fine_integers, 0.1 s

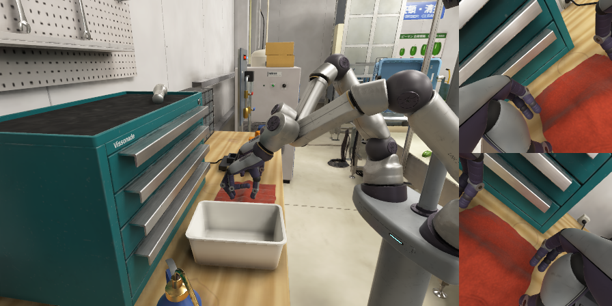R 553 -204 60, -5 -1 -100, 95 -29 -4, 49, tips 17 19 137, 25 84 138, 5 84 138, -11 30 88. L 615 -31 63, -3 4 -100, -95 31 4, 48, tips 17 -19 137, 25 -84 138, 5 -83 138, -11 -31 88. Camera 747 703 464, -12 -94 -33, -99 12 -1
55298,-20447,5960,-25083,-18527,689,4851,1663,1905,13660,2544,8390,13798,550,8421,13772,-1086,3027,8796,61548,-3071,6336,-18382,25464,725,4785,1663,-1908,13664,2542,-8357,13763,550,-8328,13752,-1090,-3076,8809

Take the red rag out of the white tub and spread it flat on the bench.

55705,-20231,4058,-25109,-18718,166,4856,1652,1893,13658,2549,8338,13801,550,8440,13777,-1088,3032,8811,61629,-3578,4334,-18025,25668,29,4827,1682,-1872,13672,2525,-8377,13765,550,-8347,13757,-1092,-3079,8823
